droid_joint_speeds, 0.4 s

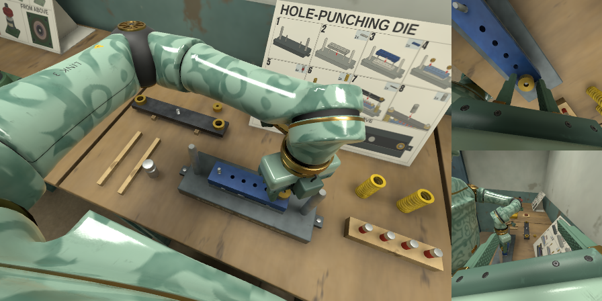R joints 52 40 6 97 -92 116 -94, 453 -259 1231, 2 100 -9, 95 1 30, 110. L joints 87 11 -88 115 -138 115 105, 337 -16 937, 0 -1 -100, 63 -77 0, 38. Torso joints 309. Base. Camera 143 27 1331, 51 21 -84, 38 -92 0

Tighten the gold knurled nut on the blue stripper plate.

[0.00, 0.00, 0.00, 0.00, 0.00, 0.00, 0.00, 0.00, -0.24, -0.02, 0.21, 0.01, -0.37, 0.37, 1.52, 0.65, 0.000, 0.000, 0.000, 0.000]
